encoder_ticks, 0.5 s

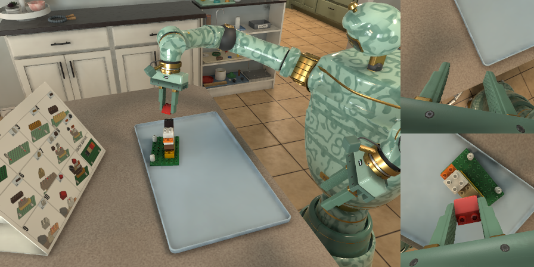R joints 123 52 -100 81 -111 109 -42, 574 -340 176, 16 11 -98, 58 -82 0, 31. L joints 77 59 -36 134 -125 111 -12, 427 195 187, 40 -41 -82, -71 -71 0, 50. Torso joints 284. Base. Camera 923 513 707, -40 -72 -57, -88 48 0
3445,2644,911,2967,781,3286,1572,31,2925,2723,1637,3571,624,3307,1914,50,284,0,0,2048

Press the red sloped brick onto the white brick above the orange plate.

3428,2584,905,2886,835,3287,1301,0,2925,2723,1637,3571,624,3307,1914,50,284,0,0,2048
